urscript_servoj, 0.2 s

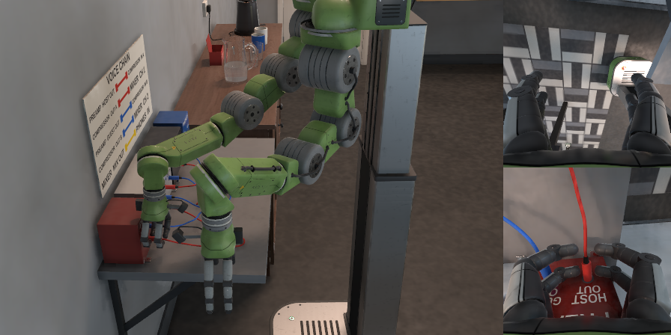R joints -39 48 3 33 149 97 105, 544 149 52, 6 4 -100, 9 100 4, 20, tips 18 -19 131, 18 17 130, -18 18 130, -18 -18 130. L joints 54 -15 82 46 118 151 154, 332 503 210, 0 0 -100, 0 -100 0, 126, tips 18 74 147, 18 -74 147, -18 -74 147, -18 74 147. Torso joints 747. Base. Camera 237 1368 962, 2 -87 -48, -100 -1 -3
servoj([-0.6856, 0.8399, 0.0522, 0.5744, 2.5964, 1.6971, 1.8336]) # right
rq_move(215) # right
set_thumb([0.018, -0.019, 0.131]) # right
set_index([0.018, 0.017, 0.130]) # right
set_middle([-0.018, 0.018, 0.130]) # right
set_ring([-0.018, -0.018, 0.130]) # right
servoj([0.9353, -0.2642, 1.4353, 0.8001, 2.0619, 2.6408, 2.6871]) # left
rq_move(0) # left
set_thumb([0.018, 0.074, 0.147]) # left
set_index([0.018, -0.074, 0.147]) # left
set_middle([-0.018, -0.074, 0.147]) # left
set_ring([-0.018, 0.074, 0.147]) # left
set_torso([0.747])
set_base([0.000, 0.000, 0.0000])

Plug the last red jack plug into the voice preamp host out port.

servoj([-0.6862, 0.8368, 0.0541, 0.5768, 2.5956, 1.7002, 1.8325]) # right
rq_move(203) # right
set_thumb([0.018, -0.022, 0.131]) # right
set_index([0.018, 0.021, 0.130]) # right
set_middle([-0.018, 0.021, 0.131]) # right
set_ring([-0.018, -0.021, 0.131]) # right
